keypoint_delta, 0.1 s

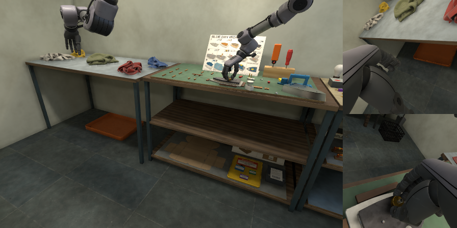R 368 307 1172, 0 100 0, -99 0 -15, 17, tips 14 31 124, 22 62 126, 5 63 125, -12 41 59, -27 38 54. L -545 157 1167, 0 100 0, 47 0 -88, 96, tips 15 12 123, 26 -105 124, 5 -106 125, -16 -106 122, -40 -102 103. Base. Camera 1141, 0 43 90, 100 -1 0

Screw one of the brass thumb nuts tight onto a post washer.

R500501499484500489515500514t502514496i499491497m500494498r500501498l500501499 L500500500499499500499499500 B500500500
